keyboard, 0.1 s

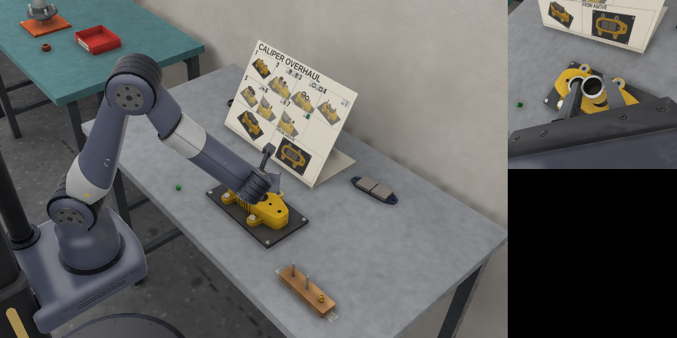R 21 919 1055, 11 60 80, 99 0 -14, 35. Base. Camera 1043, 0 64 76, 100 0 0

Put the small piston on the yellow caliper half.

> f5 x13
